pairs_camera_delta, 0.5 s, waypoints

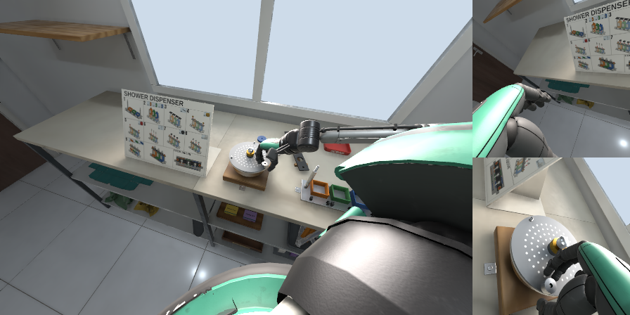R 109 25 590, -2 70 72, -55 -61 57, 32, tips 15 23 124, 24 70 125, 7 70 125, -10 40 66, -22 39 60. L -363 16 201, -2 69 73, 53 62 -58, 96, tips 15 12 123, 21 -106 124, 4 -106 125, -13 -107 122, -28 -104 102. Base. Head -32 45. Camera 555, 2 -69 -72

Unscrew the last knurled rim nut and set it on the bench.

R: position x=-2 y=-3 z=+3 rotation rx=-0.4 ry=+41.8 rz=+43.8 grip=+1 thumb thumb_x=+0 thumb_y=+0 thumb_z=+0 ring ring_x=+0 ring_y=+0 ring_z=+0 little little_x=+1 little_y=+0 little_z=+0 | L: position x=-1 y=+0 z=+1 | base forward=+0 left=+0 turn_left=+0.0
